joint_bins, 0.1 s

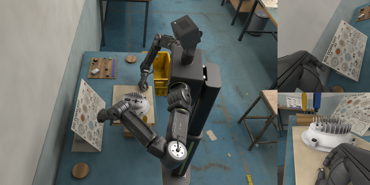R joints 50 59 -125 68 3 51 68, 266 -315 0, -43 37 -82, 56 83 8, 7, tips 14 26 91, 15 53 92, 6 36 62, -8 33 56, -18 33 50. L joints 133 93 -119 127 90 -66 11, 420 327 421, 0 0 -100, -91 42 0, 25, tips 13 -13 105, 13 -65 105, 5 -36 63, -8 -34 55, -18 -33 50. Torso joints 887. Base. Camera 207 1007 1410, 6 -67 -74, -99 -14 5

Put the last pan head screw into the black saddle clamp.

128 128 128 128 128 128 128 23 128 128 128 128 128 128 128 128 128 128 128 128 128 128 128 128 128 128 128 128 128 128 81 128 128 128 128 128 128 128 128 128 128 128 128 128 128 128 128 128 128 128
